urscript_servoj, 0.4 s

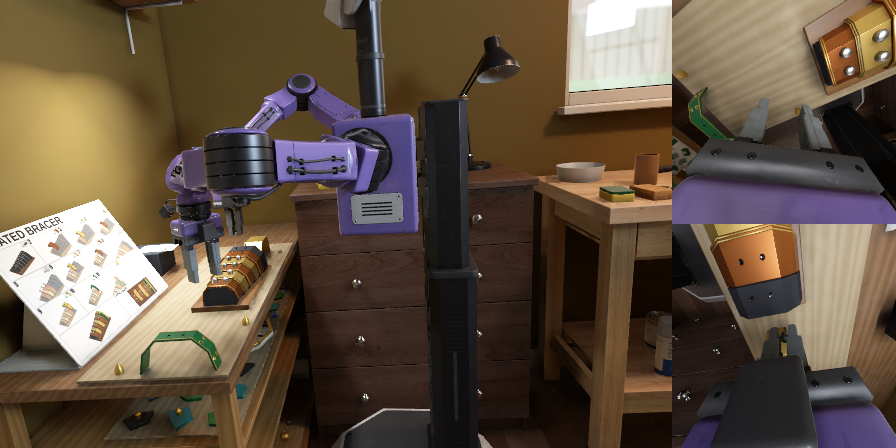R joints 132 24 40 106 -38 -67 -22, 476 -131 131, 0 -1 -100, 100 8 0, 13. L joints 110 65 68 124 64 98 -6, 417 234 132, 0 0 -100, -55 -83 0, 43. Torso joints 691. Base. Camera -12 1118 444, 15 -96 -24, -99 -13 -8
servoj([2.2998, 0.4272, 0.6945, 1.8583, -0.6608, -1.1611, -0.3882]) # right
rq_move(221) # right
servoj([1.9168, 1.1356, 1.1818, 2.1698, 1.1227, 1.7137, -0.1055]) # left
rq_move(138) # left
set_torso([0.691])
set_base([0.000, 0.000, 0.0000])

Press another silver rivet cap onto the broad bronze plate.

servoj([2.2602, 0.2014, 0.8031, 1.7654, -0.5673, -1.1494, -0.2772]) # right
rq_move(235) # right
servoj([1.9747, 1.4685, 1.1071, 2.1255, 0.9972, 1.8160, -0.0260]) # left
set_base([0.000, 0.000, 0.0001])
